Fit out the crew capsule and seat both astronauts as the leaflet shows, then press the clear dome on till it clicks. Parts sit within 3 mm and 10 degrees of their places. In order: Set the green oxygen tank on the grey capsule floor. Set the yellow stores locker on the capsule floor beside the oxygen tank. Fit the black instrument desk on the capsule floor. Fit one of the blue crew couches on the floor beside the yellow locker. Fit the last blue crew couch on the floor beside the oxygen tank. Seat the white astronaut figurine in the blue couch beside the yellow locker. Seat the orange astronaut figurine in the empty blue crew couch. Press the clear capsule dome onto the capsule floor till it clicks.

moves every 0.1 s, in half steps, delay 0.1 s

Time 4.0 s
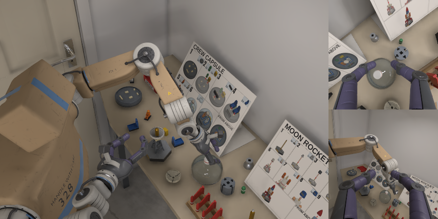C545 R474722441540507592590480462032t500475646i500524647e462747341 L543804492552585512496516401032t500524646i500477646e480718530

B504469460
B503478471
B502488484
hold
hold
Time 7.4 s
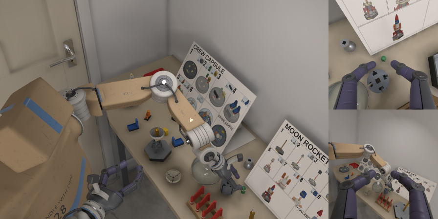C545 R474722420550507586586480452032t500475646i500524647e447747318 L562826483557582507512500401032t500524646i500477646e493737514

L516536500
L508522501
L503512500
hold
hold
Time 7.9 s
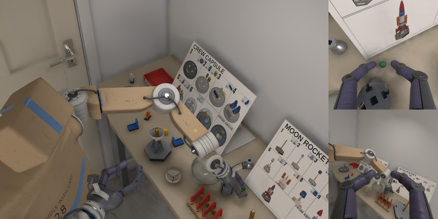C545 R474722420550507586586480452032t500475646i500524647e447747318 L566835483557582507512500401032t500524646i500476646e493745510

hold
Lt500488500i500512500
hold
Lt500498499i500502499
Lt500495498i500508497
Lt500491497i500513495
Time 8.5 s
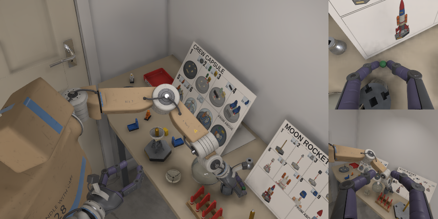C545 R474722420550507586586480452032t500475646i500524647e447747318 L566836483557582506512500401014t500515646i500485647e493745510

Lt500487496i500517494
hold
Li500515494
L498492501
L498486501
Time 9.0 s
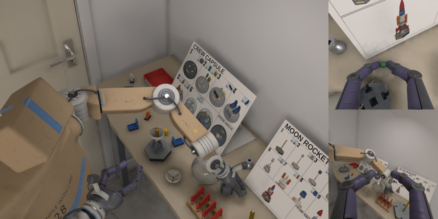C545 R474722420550507586586480452032t500475646i500524647e447747318 L566836483557582506512500401010t500514646i500487645e493745510

L497474500
L497460500
L497452500
L496454501
L496466501
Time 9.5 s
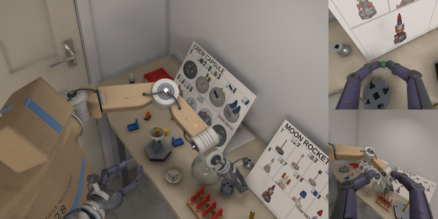C545 R474722420550507586586480452032t500475646i500524647e447747318 L567830484557582506512500401010t500514646i500487645e493740512

L497482500
hold
hold
L490468510500496500500
L482442525498490501500
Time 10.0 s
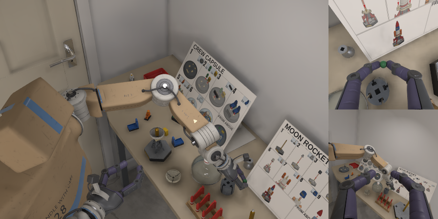C545 R474722420550507586586480452032t500475646i500524647e447747318 L566824484557582506512500401010t500514646i500487645e493737513

L467438551497484500500
L453452575496482498500
L442464590495482497500
L436474595495480497500
L433482595496480498500
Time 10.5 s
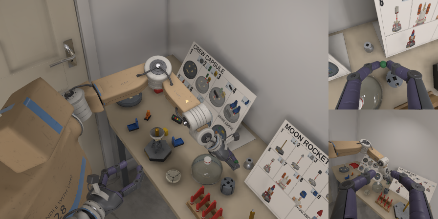C545 R474722420550507586586480452032t500475646i500524647e447747318 L557812499557581511524496403010t500514646i500487645e487729529

L433484595496480498500
L432488593496480498500
L429490593496480498500
L426490592497480500500
L427490591499480498500
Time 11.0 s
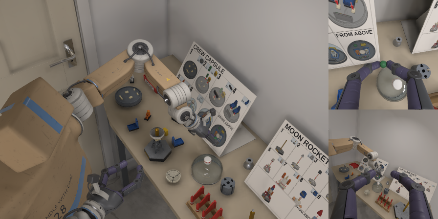C545 R474722420550507586586480452032t500475646i500524647e447748318 L539809524557580518541491409010t500514646i500487645e470731551

L431492589499480498500
L429492590497480500500
L428492588497482500500
L425494588499482498500
L425496585500482500500e403538523
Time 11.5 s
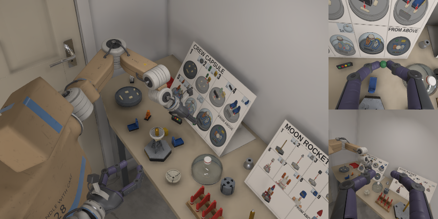C545 R474722420550507586586480452032t500475646i500524647e447748318 L520807548554580525556487418010t500514646i500487645e444741567

L424498587501482502500e406522512
L426498587501482502500e407504510
L425498588501482502500e407494504
L425498588501484502500e412494495
L427500584503486503500e421506490
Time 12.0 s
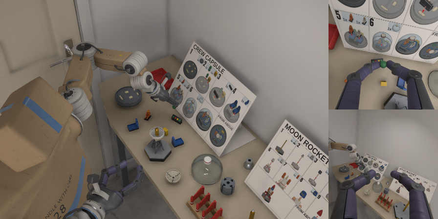C545 R474722420550507586586480452032t500475646i500524647e447748317 L500807572549581533569487428010t500514646i500487645e417746570

L425502585503486503500e428510485
L425504585503486503500e433512482
L422508585504486505500e445512481
L424512584504486505500
L424514584505488506500
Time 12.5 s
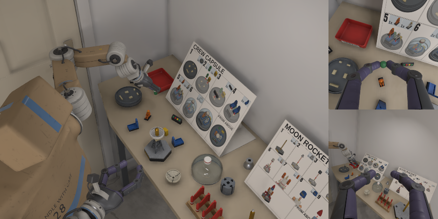C545 R474722420550507586586480452032t500475646i500524647e447748317 L480809596542582540578491437010t500514646i500487645e398748566

L424518581505488506500
L430524576505488506500
L440528565505488506500e492492496
L453534550505490506500e498486501
L469534531505490503500e505488503
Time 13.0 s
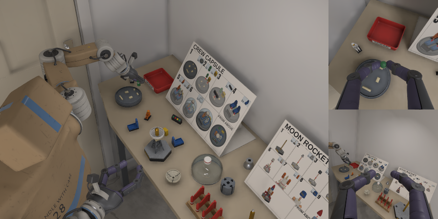C545 R474722420550507586586480452032t500475646i500524647e447748317 L461816617532583546584498446010t500514646i500487645e390747563

L485528513e507488505
L493518501e503494503
Le506500501
L499500498
hold
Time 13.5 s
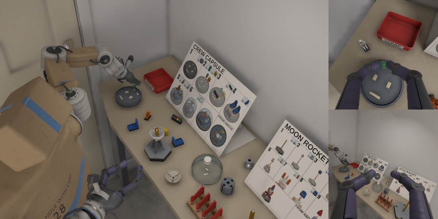C545 R474722420550507586586480452032t500475646i500524647e447748317 L457823621528582550587500450010t500514646i500487645e391745563

hold
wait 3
L497496497i500514495
hold
L499496498
hold
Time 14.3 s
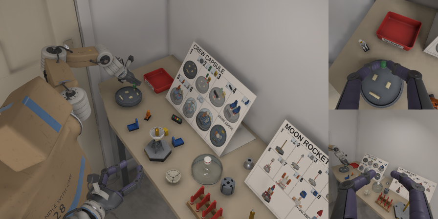C545 R474722420550507586586480452032t500475646i500524647e447748317 L457823621528582550587500450010t500514646i500487646e391745563

hold
L494512502e505494503
L491526505e512492505
L493522504e509492505
L497510500e507492505
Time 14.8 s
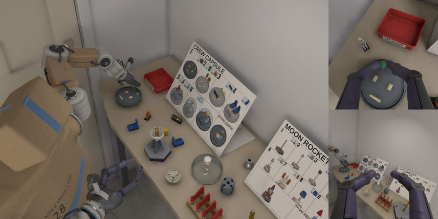C545 R474722420550507586586480452032t500475646i500524647e447748317 L457827622528582550587500450010t500514646i500487646e392744564

L499506498e508490506
L497506497e507494505
L499504498e508496504
L497506500
L497508500
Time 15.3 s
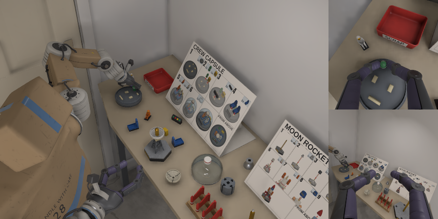C545 R474722420550507586586480452032t500475646i500524647e447748317 L457829622529582550587500450010t500514645i500487646e394742565

L497508500
hold
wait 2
L497500500
L497494500t500493497i500511496
Lt500497499i500504499
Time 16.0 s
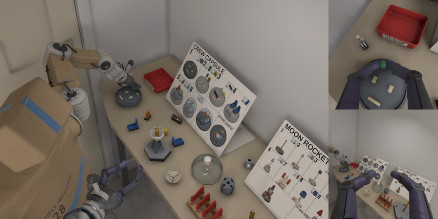C545 R474722420550507586586480452032t500475646i500524647e447748318 L457829622529582550587500450010t500514645i500487646e394742565

Lt500501500i500499500
L497496497t500503500i500497500
Lt500505500i500495500
Lt500509500i500491500
hold
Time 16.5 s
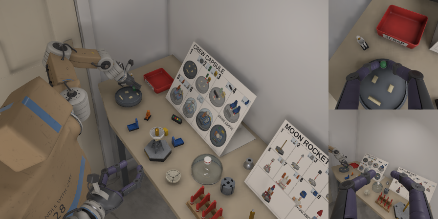C545 R474722420550507586586480452032t500475646i500524647e447748317 L457829622529582550587500450016t500517645i500484646e394742565

hold
hold
hold
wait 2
L499488498
L499478498
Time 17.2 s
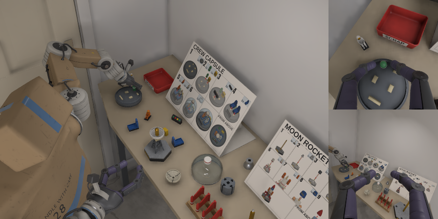C545 R474722420550507586586480452032t500475646i500524647e447748317 L457829622529582550587500450032t500524646i500476646e394742565

L497466500
L497458497499498498500i500501500
L502452483493492498500t500497500i500506499
L510444468487484500500t500501500i500501500e511476504
L523440450481480502500t500496499i500506498e525476508
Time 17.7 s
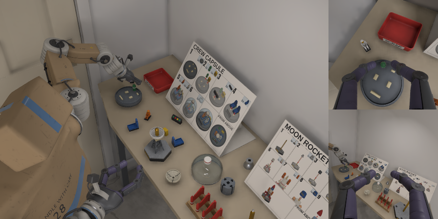C545 R474722420550507586586480452032t500475646i500524647e447748317 L457820621528583549588498452030t500524646i500477646e393737564

L533438434480478504500t500501501i500498501e539474512
L540444423480476504500e558476517
L547450419478474505500e572460515
L552462418477472504500e588454513
L556474417477468504500i500499500e593464509
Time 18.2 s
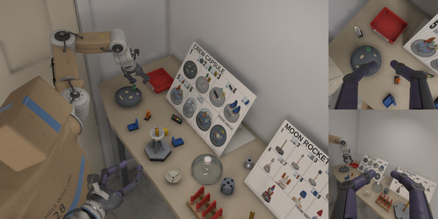C545 R474722420550507586585480452032t500475646i500524647e447748317 L466806604517591538596494472029t500524646i500478647e404729567

L559486415477464504500e598476505
L561500413476460502500e597488501
L559514415476456499500e590510499
L555526416476454499500e587524495
L548542416477452498500e576538494
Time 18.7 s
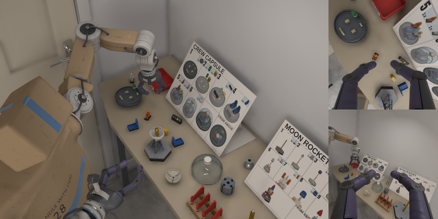C545 R474722420550507586585480452032t500475646i500524647e447748317 L482804581506597522599493507030t500524647i500477647e428724568

L542554419480450498500e565548493
L531558430483452498500e549548493
L521560441483456498500e536550493
L512554459486464499500
L504546473490472500500
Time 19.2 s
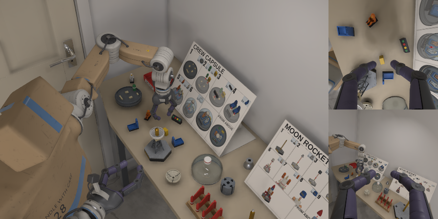C545 R474722420550507586586480452032t500475646i500524647e447748317 L493819561500600505587497550030t500524647i500477647e443735567

L500526487496484501500
L498508494
hold
hold
hold
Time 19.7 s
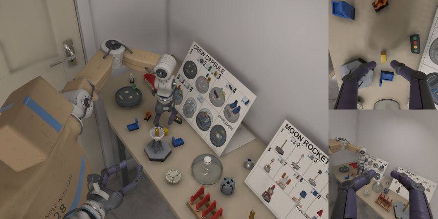C545 R474722420550507586586480452032t500475646i500524647e447748317 L494826558499600500579500561030t500524647i500477647e445740566

hold
L496496501
hold
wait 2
L497518500499504498500
L498536501500508497500
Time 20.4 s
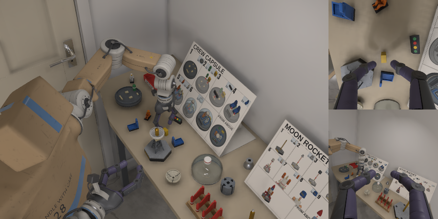C545 R474722420550507586586480452032t500475646i500524647e447748317 L494826558500600500579500561030t500524647i500477647e445740566

L498534501500506497500
L499522498
L497512497
L496508498500500500500
hold
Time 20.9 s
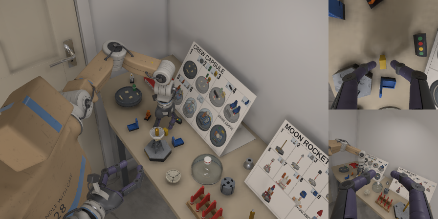C545 R474722420550507586586480452032t500475646i500524647e447748317 L494833558501600500582500558030t500524647i500477647e446743566

hold
hold
Lt500487500i500512500
Lt500495499i500506499
L499498498t500495500i500504500
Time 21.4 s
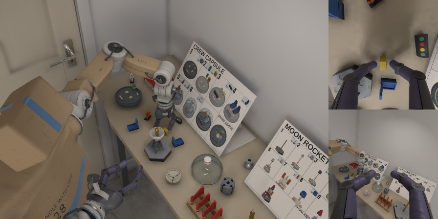C545 R474722420550507586586480452032t500475646i500524647e447748317 L494835558501600500582500558021t500518647i500481647e446743566

Lt500495500i500506500
Lt500495500i500505500
L496496498t500495500
Lt500496498i500506497
Lt500491496i500513494
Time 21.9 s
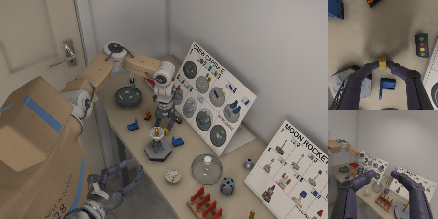C545 R474722420550507586586480452032t500475646i500524647e447748317 L494835558501600500582500558011t500514647i500486647e446743566

Lt500486493i500519490
Lt500487494i500518492
L497492500t500487494i500519492
L497484500
L496472498
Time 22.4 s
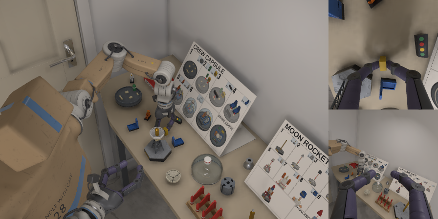C545 R474722420550507586586480452032t500475646i500524647e447748317 L494834558500600500582500558009t500512646i500487646e446743566

L496460498
L497454500
L497456500
L496466498
L496482498
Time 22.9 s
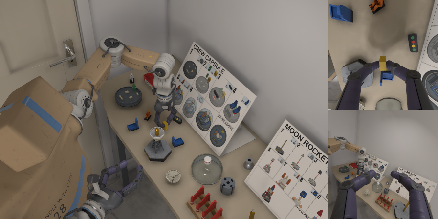C545 R474722420550507586586480452032t500475646i500524647e447748317 L494824558501600500582499558009t500512646i500487646e444738567

hold
hold
hold
L493472516509498492500
L488448539520494483500
L481438565528492477500
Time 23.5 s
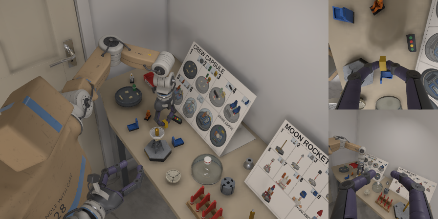C545 R474722421550507586586480452032t500475646i500524647e447748317 L494822560502600502581497558009t500512646i500487646e443735567

L479444588529492476500
L476456603523496481500
L471470609514502489500
L462482612504506499500
L449492607495510509500
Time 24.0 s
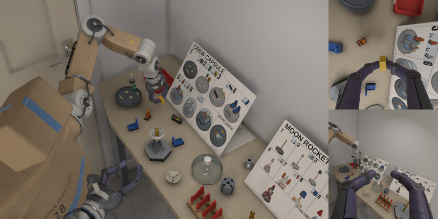C545 R474722420550507586586480452032t500475646i500524647e447748317 L489809584519595523576471558009t500512646i500487646e429714566

L435502598486512517500
L422512591480512519500
L420520576478512518500
L423522561480510517500
L438526544486506514500
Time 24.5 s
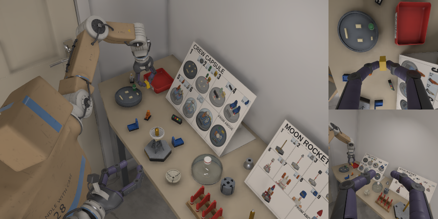C545 R474722420550507586586480452032t500475646i500524647e447748317 L471812609507599508585489552009t500512646i500487646e431716566

L453530528490504510500
L473536512
L488538502498500501500
L497530497
L496516498
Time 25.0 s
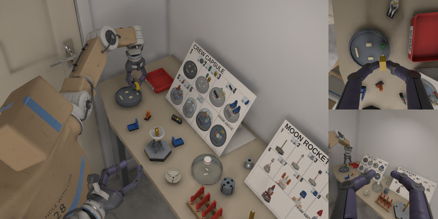C545 R474722420550507586586480452032t500475646i500524647e447748317 L461821616500600499587501549009t500512646i500487646e438727568

L499506498
hold
hold
hold
L496502495
L496510495502500499500
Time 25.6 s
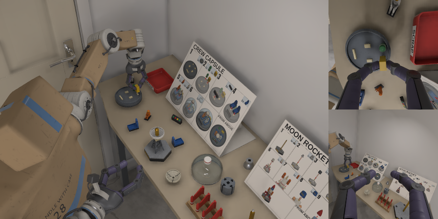C545 R474722420550507586586480452032t500475646i500524647e447748317 L462824616500600499587501550009t500512646i500487646e438730568

L496510495
L497506497
L496504498
L496506498
L496506498
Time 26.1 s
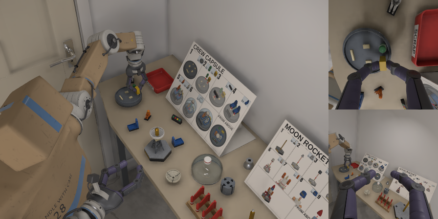C545 R474722420550507586586480452032t500475646i500524647e447748317 L462827616500600500587500550009t500512646i500487646e438731568

L496506498
L497504497
L497502497
hold
hold
